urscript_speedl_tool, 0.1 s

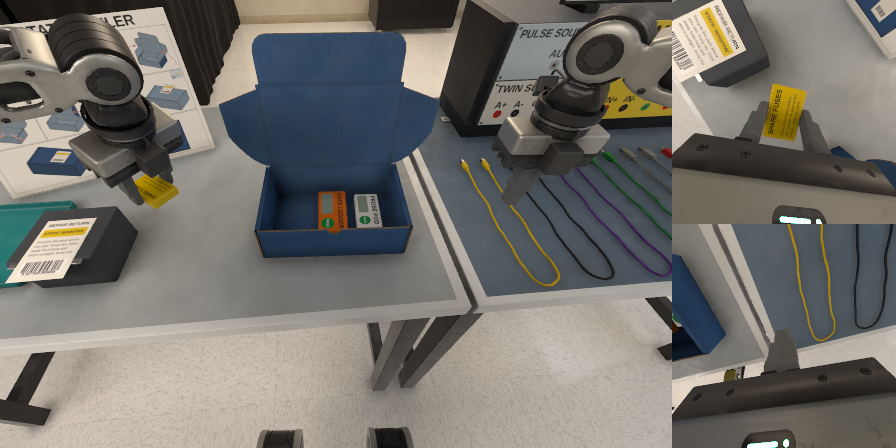R 274 314 324, 0 100 0, 100 0 2, 0. L -291 307 338, -29 94 18, 53 0 85, 44. Base. Head -1 50. Camera 435, 0 76 65, 100 0 0

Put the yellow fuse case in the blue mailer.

speedl(in_tool([0.000, 0.000, 0.000, 0.00, 0.00, 0.00]), a=5) # right
rq_move(255) # right
speedl(in_tool([-0.151, 0.209, -0.060, -0.37, 0.04, 1.08]), a=5) # left
rq_move(176) # left
set_base([0.000, 0.000, 0.00])
set_head([0.00, 0.00])
